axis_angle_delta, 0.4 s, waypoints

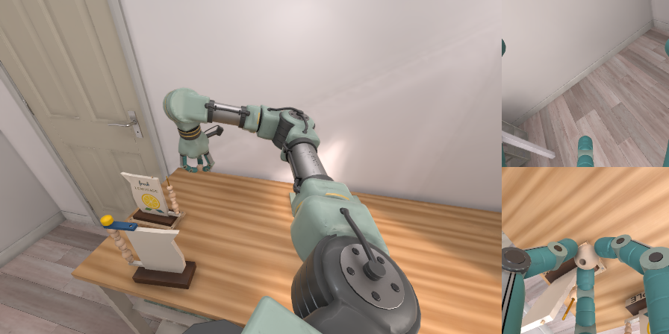R 522 -430 1020, 21 -25 -94, -62 71 -33, 20, tips 0 -17 146, 16 9 146, -16 9 146. L 379 487 1233, 97 4 -25, 6 -100 4, 142, tips 0 82 147, 71 -41 147, -71 -41 147. Base. Head -56 33. Camera 74 -74 1373, 47 -70 -54, -83 -56 0

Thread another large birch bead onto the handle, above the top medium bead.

right position: 5.9 7.9 2.8; rotation: 0.00 0.02 1.00 13.0; gripper: 0.5; thumb: 0.0 0.2 -0.1; index: -0.5 -0.1 -0.1; middle: 0.4 -0.3 -0.2
left position: 0.0 0.0 0.0; rotation: 0.56 -0.65 -0.52 0.1
base: 0.0 0.0 0.0
